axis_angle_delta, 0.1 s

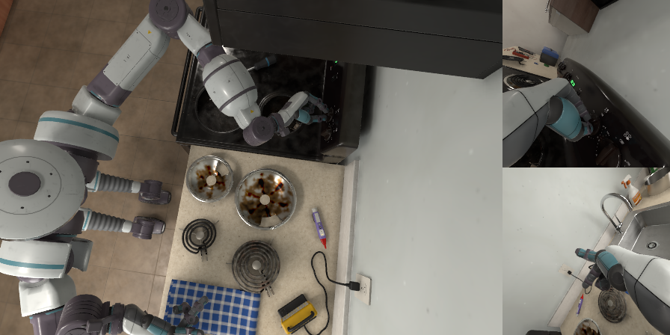R 593 -209 372, 68 67 -30, 61 -74 -27, 0, tips 79 106 106, 24 72 157, 9 54 93. L 889 396 177, 88 4 -47, -4 -98 -17, 0, tips 21 -44 153, 26 -68 155, 9 -55 80. Camera 702 -27 1139, -3 20 -98, 99 14 0

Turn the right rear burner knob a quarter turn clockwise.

right position: 0.0 0.0 0.0; rotation: -0.26 -0.66 0.70 0.1; thumb: -4.5 -5.4 -0.9; index: 0.0 0.1 -0.1; middle: 0.0 0.0 0.0
left position: -0.1 -0.1 0.0; rotation: 0.97 -0.02 -0.25 9.9; thumb: 0.3 -1.8 -0.6; index: 0.2 1.8 -0.7; middle: 0.0 -0.1 -0.2
